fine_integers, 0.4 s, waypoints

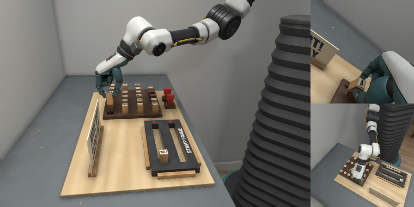R 551 -524 96, 0 0 -100, 71 -70 0, 6, tips 15 32 124, 16 62 125, 7 43 67, -10 40 59, -21 40 53. Base. Camera 968 -14 387, -71 -54 -45, -62 79 3
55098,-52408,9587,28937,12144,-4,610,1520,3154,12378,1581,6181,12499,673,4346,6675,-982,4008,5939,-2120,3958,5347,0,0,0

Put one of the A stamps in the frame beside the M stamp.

56698,-45413,10811,28942,12142,-24,0,1610,4119,12117,1730,5232,12222,674,4347,6327,-984,4123,5726,-2124,4067,5115,2,5,5
